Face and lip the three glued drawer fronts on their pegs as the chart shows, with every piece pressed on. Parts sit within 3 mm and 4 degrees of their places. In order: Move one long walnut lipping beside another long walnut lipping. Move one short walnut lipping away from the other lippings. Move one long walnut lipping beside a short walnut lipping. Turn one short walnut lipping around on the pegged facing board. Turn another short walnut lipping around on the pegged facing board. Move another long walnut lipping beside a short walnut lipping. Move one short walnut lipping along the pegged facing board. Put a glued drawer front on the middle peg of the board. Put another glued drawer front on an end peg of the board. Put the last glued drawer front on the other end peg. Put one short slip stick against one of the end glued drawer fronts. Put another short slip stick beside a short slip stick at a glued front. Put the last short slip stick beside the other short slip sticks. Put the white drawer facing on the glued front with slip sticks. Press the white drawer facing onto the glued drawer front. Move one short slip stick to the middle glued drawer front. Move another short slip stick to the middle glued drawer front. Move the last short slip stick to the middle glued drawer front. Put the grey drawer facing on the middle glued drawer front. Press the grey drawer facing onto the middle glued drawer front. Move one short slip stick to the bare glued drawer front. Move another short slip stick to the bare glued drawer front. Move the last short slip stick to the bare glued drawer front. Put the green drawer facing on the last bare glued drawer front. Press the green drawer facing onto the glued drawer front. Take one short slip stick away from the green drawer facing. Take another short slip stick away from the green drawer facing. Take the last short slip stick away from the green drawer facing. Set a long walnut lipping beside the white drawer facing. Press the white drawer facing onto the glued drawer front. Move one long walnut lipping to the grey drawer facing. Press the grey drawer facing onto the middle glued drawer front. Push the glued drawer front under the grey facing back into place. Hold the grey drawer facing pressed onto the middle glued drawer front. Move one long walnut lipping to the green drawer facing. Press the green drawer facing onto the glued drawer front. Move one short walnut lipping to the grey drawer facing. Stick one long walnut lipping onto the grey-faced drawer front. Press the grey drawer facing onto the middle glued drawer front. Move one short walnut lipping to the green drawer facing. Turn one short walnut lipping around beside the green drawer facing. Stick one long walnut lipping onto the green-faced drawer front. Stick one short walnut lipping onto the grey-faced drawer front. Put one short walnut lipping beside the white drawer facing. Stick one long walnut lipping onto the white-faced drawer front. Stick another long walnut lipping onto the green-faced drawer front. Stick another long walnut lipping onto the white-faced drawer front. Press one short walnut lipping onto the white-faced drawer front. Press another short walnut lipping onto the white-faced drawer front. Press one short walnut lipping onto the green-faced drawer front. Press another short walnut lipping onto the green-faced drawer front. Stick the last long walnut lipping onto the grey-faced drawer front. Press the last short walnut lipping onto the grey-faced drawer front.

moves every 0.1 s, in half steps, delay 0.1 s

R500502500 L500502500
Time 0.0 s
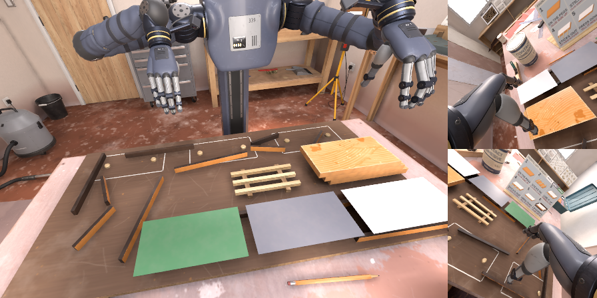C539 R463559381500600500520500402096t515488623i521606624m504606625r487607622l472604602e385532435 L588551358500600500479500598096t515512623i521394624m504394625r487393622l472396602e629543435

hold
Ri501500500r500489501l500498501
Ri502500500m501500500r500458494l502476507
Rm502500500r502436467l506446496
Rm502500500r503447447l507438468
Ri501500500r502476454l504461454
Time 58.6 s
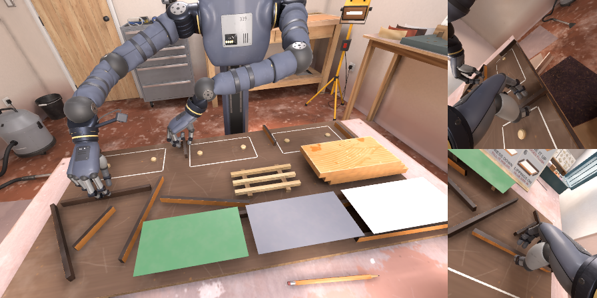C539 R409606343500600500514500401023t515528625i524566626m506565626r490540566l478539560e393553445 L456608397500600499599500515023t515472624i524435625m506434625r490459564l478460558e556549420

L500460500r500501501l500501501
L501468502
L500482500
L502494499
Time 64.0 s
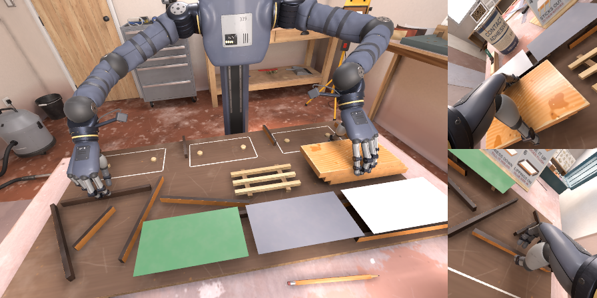C539 R409606343500600500514500401023t515528625i524566626m506565626r490540566l478539560e393553445 L581601359500600499485501599096t515525617i521387621m504390624r487389619l472397603e628540446

Lt501476507m500507501
Lt500473506i499521507m500513504r500506502l500502501
Li500522507m500514504
L500508500500500500500
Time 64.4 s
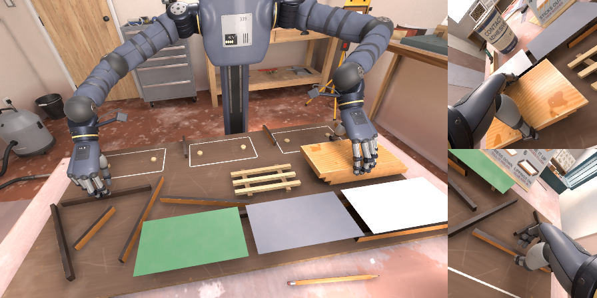C539 R409605343500600500514500401023t515528625i524566626m506565626r490540566l478539560e393553445 L581601360500600500486500599096t515519619i521387620m504388622r487388619l472397603e628540446

Li500523507l499498499
hold
hold
hold
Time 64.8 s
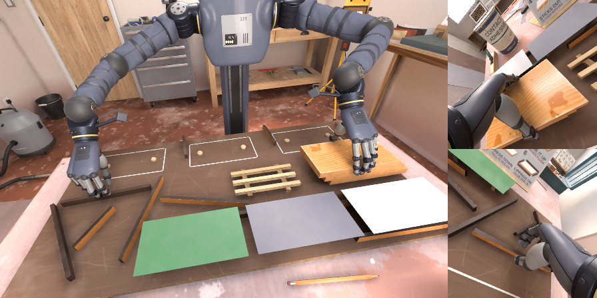C539 R409605343500600500514500401023t515528625i524566626m506565626r490540566l478539560e393553445 L581601360500600499486501599096t516519620i521386620m504389623r487388619l472398604e629540446

L500498500t498475505m500513502r501507502l501500500
L499486498
L499472498
L492464502
L466472512
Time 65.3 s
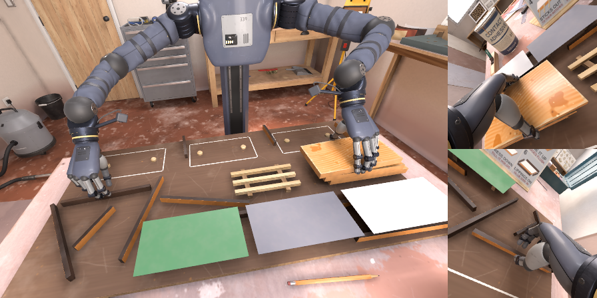C539 R409606343500600500514500401023t515528625i524566626m506565626r490540566l478539560e393553445 L581598359500600500486500599096t516519620i521386620m504388623r487388619l473398603e629539446

L435486523t496476504m501513502r501508502l499500500
L409494529
L396498533e461502461
L393500536e455500457
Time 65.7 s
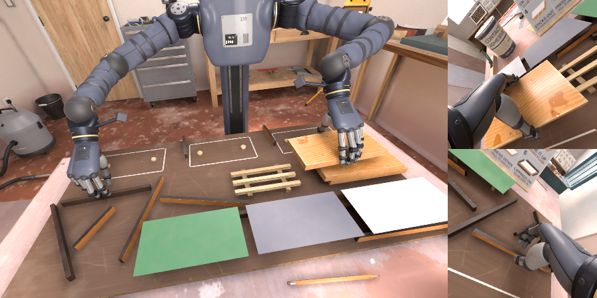C539 R409606343500600500514500401023t515528625i524566626m506565626r490540566l478539560e393553445 L566594364500600500486500599096t516519620i521386620m504388623r487388619l472399604e623540440

L393502536t494476504i499525507
R501502502 L395506536
L395510536
L395512536e429514459
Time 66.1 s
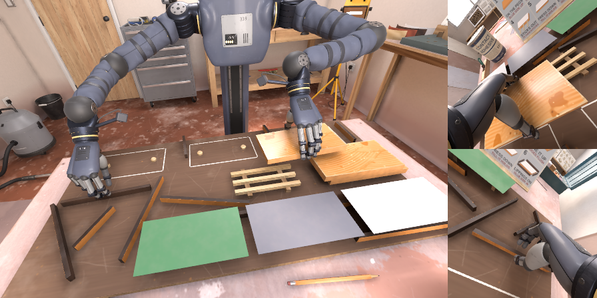C539 R409606343500600500514500401023t515528625i524566626m506565626r490540566l478539560e393553446 L542595372500600500485500599096t515519620i521386620m504388623r487388619l472399604e610543431

L395514536e421514461
L395516536e418512464
L396520537t495477504m501513502r501509503l500499500e412516470
L397524535e408520476
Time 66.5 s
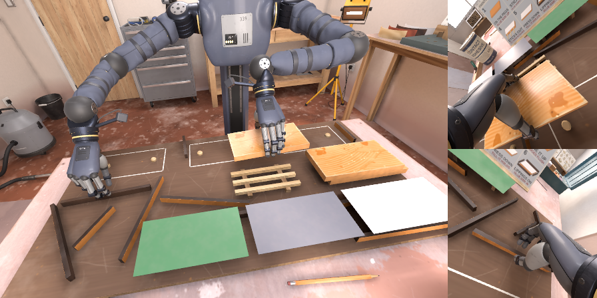C539 R409606343500600500514500401023t515528625i524566626m506565626r490540566l478539560e393553446 L522598379500600500485500599096t515519620i521386620m504388623r487388619l472399604e597546425

L397526535e407522483
L399528536t495478504r501510503e405520488
L405530533e409520495
L427530524e429518501
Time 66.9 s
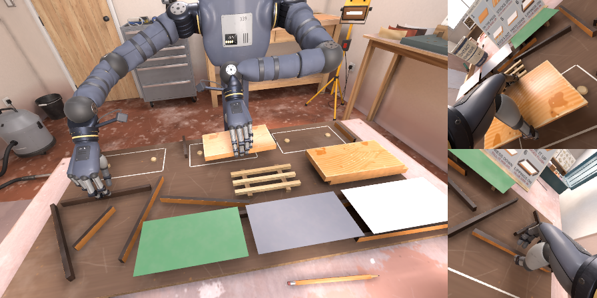C539 R409606343500600500514500401023t515528625i524566626m506565626r490540566l478539560e393553445 L500603386500600500485500599096t515519620i521386620m504388623r488388619l472398604e577551421

L454528516e455514504
L482520509e479508503
L495508503e496500500
Lm501512502r501511503
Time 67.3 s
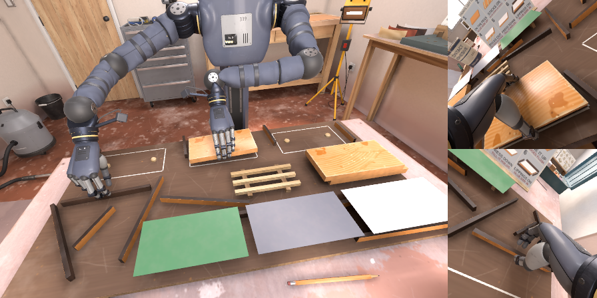C539 R409606343500600500514500401023t515528625i524566626m506565626r490540566l478539560e393553446 L488609390500600500485500599096t514519620i521386620m504388623r488388619l472398604e565555422

hold
hold
L501504502500500504500
L502508504499500507500
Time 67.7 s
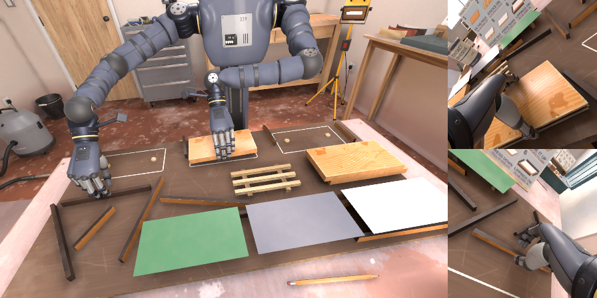C539 R409606343500600500514500401023t515528625i524566626m506565626r490540566l478539560e393553445 L488609390500600500486500599096t514519620i521386620m504388623r488388619l472398604e565555421

L502512504498500505500
L503514501499500503500
L500516500
L500514500t496479504r500512503
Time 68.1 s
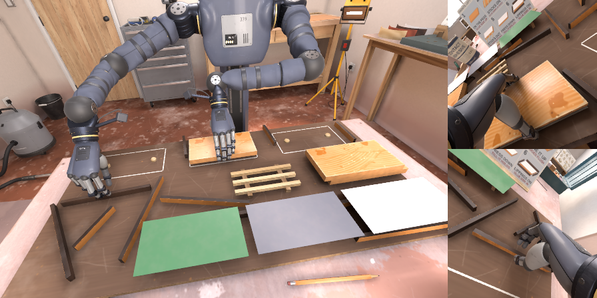C539 R409606343500600500514500401023t515528625i524566626m506565626r490540566l478539560e393553446 L488612391496600499486500599096t514519620i521386620m504388623r488388619l472398604e567557422

L500508500
L501506502
hold
L500506500
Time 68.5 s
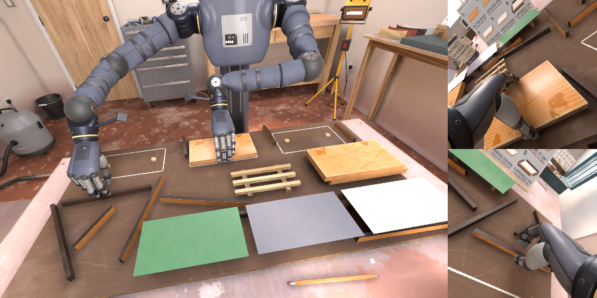C539 R409605343500600500514500401023t515528625i524566626m506565626r490540566l478539560e393553446 L488613391496600498486501599096t514519620i521386620m504388623r487389619l472398604e567557423

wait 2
Lt498489503i499512504m501506501r500506502
Lt499500500i500500501m500501500r500500501
Lt500501499i500499499m500498499r500498499l500498499
L502500499t500503498i500498498m500497498r500498498l500497498
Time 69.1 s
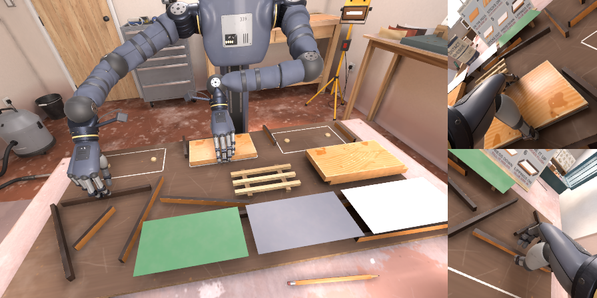C539 R409606343500600500514500401023t515528625i524566626m506565626r490540566l478539560e393553446 L488613391496600498486501599096t514520619i521383619m504387623r487387619l472398604e567558423

L504482500t499503498i500496497m500496498r500497498l500496497
L511464499t500505497i500495496m500492494r500493495l500490493
L533460491t501507495i500494494m500491493r500491493l499485489
L564470480t500505496i500492493m500494494r500494495e559470493
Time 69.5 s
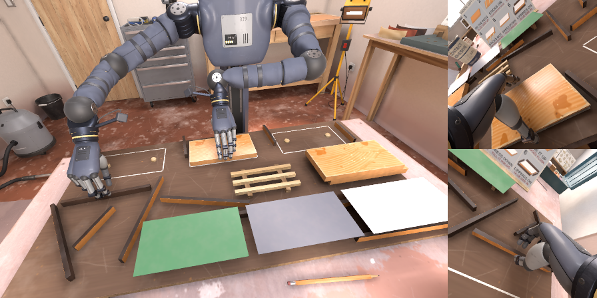C539 R409606343500600500514500401023t515528625i524566626m506565626r490540566l478539560e393553446 L490608390496600499486500599096t514525616i521383619m504381619r487382616l473392600e568556422

L584476472t498503497i500495495r500496497l499493494
L594478470t500500499i500498497l499496496
L597480471501500497500t501500500i500501500
L597482471e586470516
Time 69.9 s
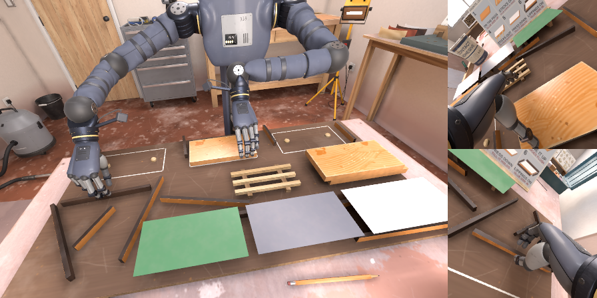C539 R409606343500600500514500401023t515528625i524566626m506565626r490540566l478539560e393553445 L508602384496600499485500599096t514529613i521377613m504377614r487377611l472382592e584551422

L596484469e584470521
L598488468e583474529
L599490470e576476532
L601492469
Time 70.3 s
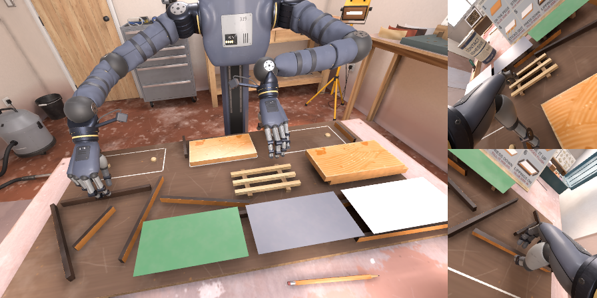C539 R409606343500600500514500401023t515528625i524566626m506565626r490540566l478539560e393553446 L530599378497600499486500599096t515529613i521378613m504377614r487377611l472382592e603546427

L599494470
L599496470501500497500
L599498470
L598500468e551482540
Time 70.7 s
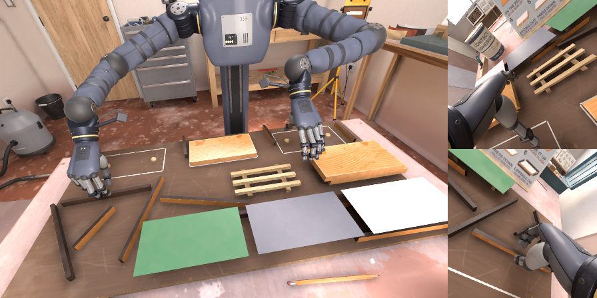C539 R409606343500600500514500401023t515528625i524566626m506565626r490540566l478539560e393553446 L552597371498600500486500599096t515529613i521378613m504377614r487377611l472382592e617542436

L599504470e545480538
L601506469499500498500e541484538
L597510471e531490532
L589512472e524492526
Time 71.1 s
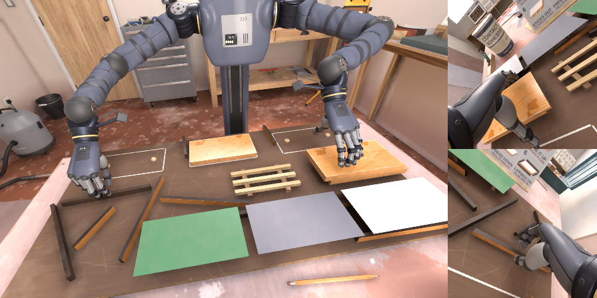C539 R409606343500600500514500401023t515528625i524566626m506565626r490540566l478539560e393553446 L576598363499600500486500599096t515529613i521378613m504377614r487377611l472382592e629539446

L564522480
L537528489
L516522497
L505510497
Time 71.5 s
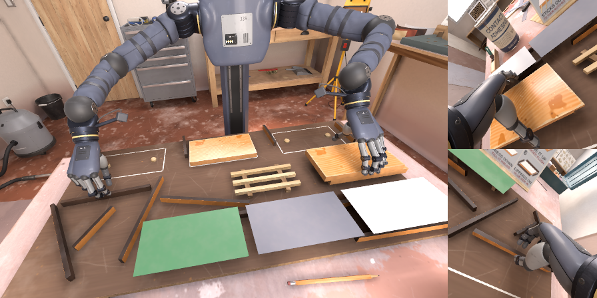C539 R409606343500600500514500401023t515528625i524566626m506565626r490540566l478539560e393553446 L586602360499600500486500599096t515529613i521378613m504377614r487377611l472382592e631539449

hold
hold
hold
L501518502499500498500t500494504i500508506m500508506r500509506l500509507
L503530501501500497500t500488507i500512508m500511508r500513508l500512510
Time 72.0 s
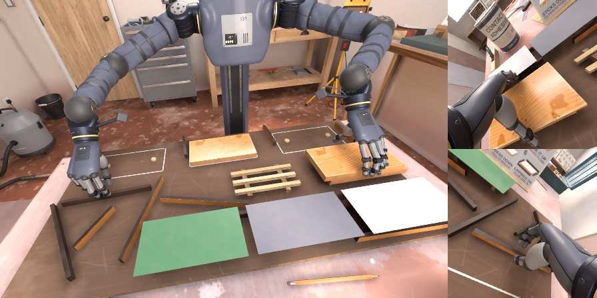C539 R409606343500600500514500401023t515528625i524566626m506565626r490540566l478539560e393553445 L586603360499600500486500599096t515529613i521378614m504377614r487377611l472382592e631540449

L502524499i500512508m500512508r500513508l500511509
Lt500494504i500513507m500512506r500512505l500508505
Lt501503498i500501500m500512504r500499500
Lt501498499i500507502m500500499r501500500l501500500
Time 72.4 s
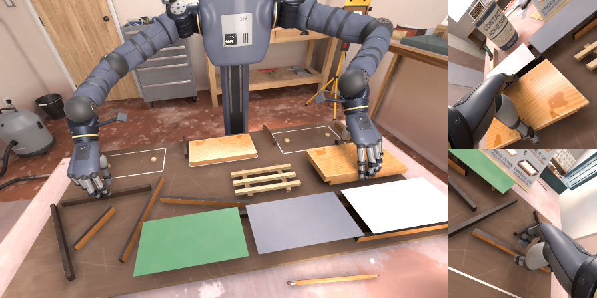C539 R409605343500600500514500401023t515528625i524566626m506565626r490540566l478539560e393553445 L586606360500600500486500599096t514525617i521385620m504389623r487390620l472397603e630541448

Lt501492502i500510503l500498499
L500510504502498499500t499494502i500508502m500495497r500501500
Li500507502m500499500
Lt499498501i500507502m500501501
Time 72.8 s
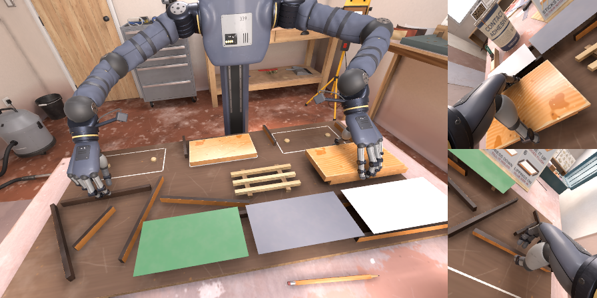C539 R409605343500600500514500401023t515528625i524566626m506565626r490540566l478539560e393553445 L586605360501600498485502599096t515523616i521385620m504388622r488389619l472396602e630541448

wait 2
Lt500497501i500509503m500501500
Lt500496502i500509503m500502500
Lt500495502i500510503
Lt500494502i499510503m500502500
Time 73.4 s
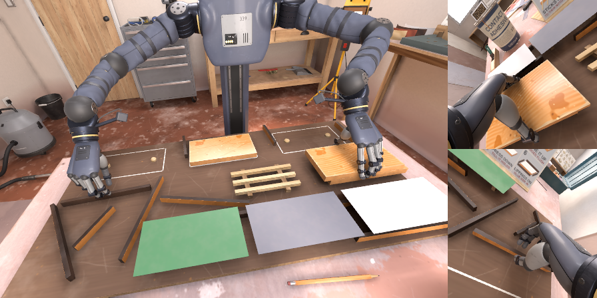C539 R409605343500600500514500401023t515528625i524566626m506565626r490540566l478539560e393553445 L586605360501600498485502599096t515523617i521385620m504390623r487389619l472396602e630541448

Lt500492502i499511503
hold
L501510502t500491503i500511503m500503500
L501498502t500491503i500510503m500505501r500502501
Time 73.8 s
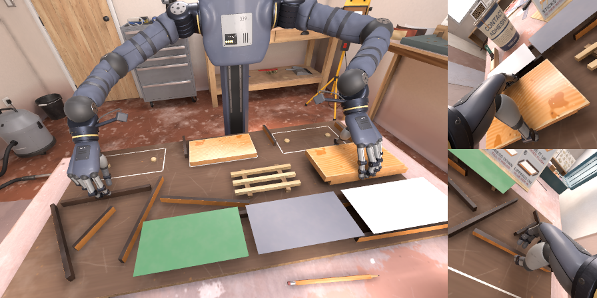C539 R409605343500600500514500401023t515528625i524566626m506565626r490540566l478539560e393553445 L586606360501600499485501599096t515520618i521388620m504389622r487389619l472396602e630541448

L500486500
L499474498t499490503i499511504m500507502r501504501
L497466504
L489474528t497489504i500513505m500508502r501505501
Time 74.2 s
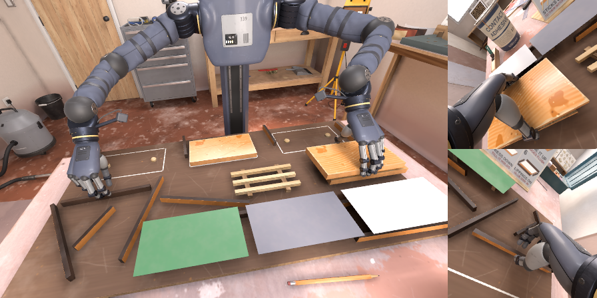C539 R409606343500600500514500401023t515528625i524566626m506565626r490540566l478539560e393553445 L586602360501600500485500599096t516519619i521387620m504388622r487389619l472396602e630540448

L478488555
L467500578t497487504i500515505m500509502r500504501e523492529
L462508592t497484504r500502501e521496530
L461514597e519502531
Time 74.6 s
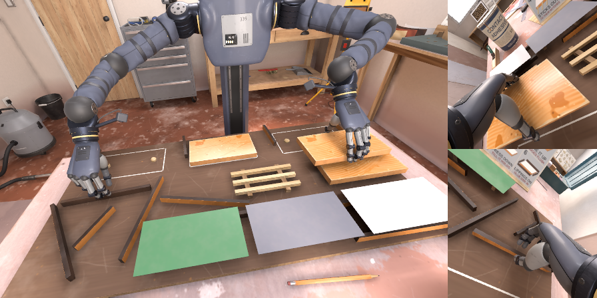C539 R409606343500600500514500401023t515528625i524566626m506565626r490540566l478539560e393553446 L581600373501600499485501599096t516521619i521388621m504389623r488389619l472396602e634539453

L461518597t497482504i499515504r500503501e515506526
L461524594t497482504m500510501r500505502e511510522
L463530589t497481504i500517505e506518517
L472532565i500518506m501512502r501506502e502516508
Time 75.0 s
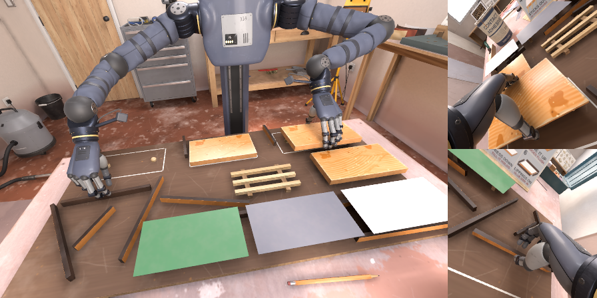C539 R409605343500600500514500401023t515528625i524566626m506565626r490540566l478539560e393553445 L572604394501600499485501599096t516519619i521387620m504388622r487389619l472396602e637541459

L482532540
L491520518
L497508508
Lt496481504r500507502
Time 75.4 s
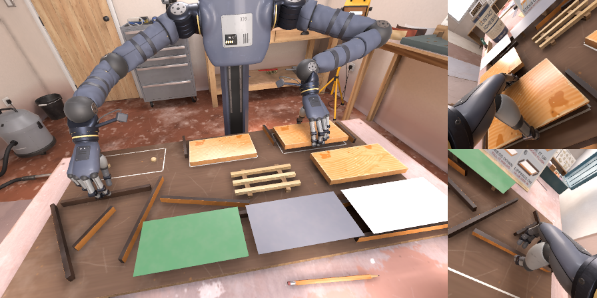C539 R409606343500600500514500401023t515528625i524566626m506565626r490540566l478539560e393553445 L569609402501600500485500599096t516519619i521387620m505389623r488389619l472396602e637544460

hold
hold
L500506500502504499500
L500512500504504498500t495482504
L501516502504502498500
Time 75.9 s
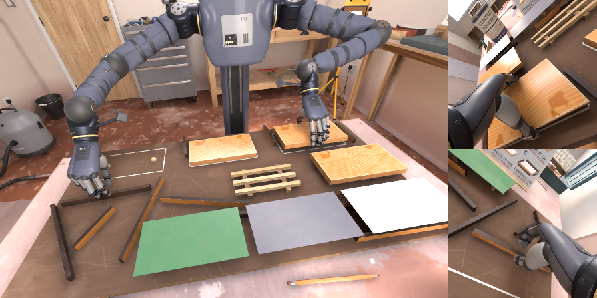C539 R409606343500600500514500401023t515528625i524566626m506565626r490540566l478539560e393553446 L569610402501600500486500599096t516519619i521387620m505389623r488389619l472396602e637544460

L500516500
L500514500
L500512500
L501510502
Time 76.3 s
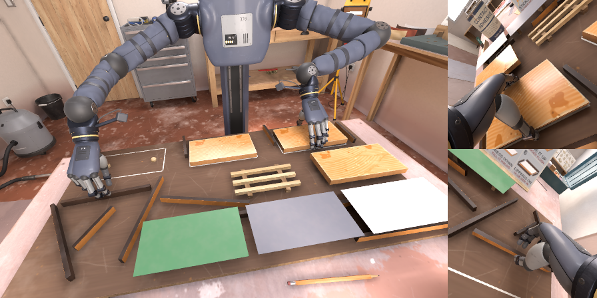C539 R409606343500600500514500401023t515528625i524566626m506565626r490540566l478539560e393553446 L569613402502600502487498599096t515520619i521387620m504389623r487389619l472396602e636546460

L500508500
L500508500
hold
hold
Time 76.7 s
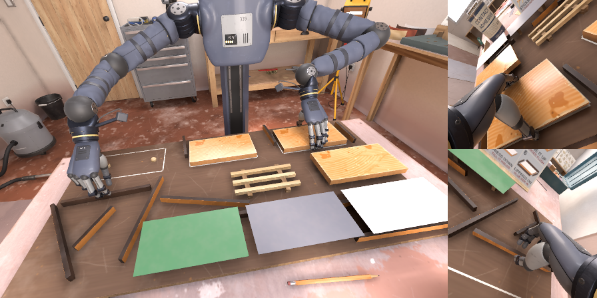C539 R409605343500600500514500401023t515528625i524566626m506565626r490540566l478539560e393553445 L569613402502600500487500599096t515520619i521387620m504389623r487389619l472396602e636546460

Lt500490503i500509503m500506501r500504501
Lt501500500i500500501m500500501r500500501
Lt500502499i500499499m500498499r500498499l500498499
L502502499t499503498i500498498m500497498r500497498l500496497
L502484499t500503498i500496497m500496497
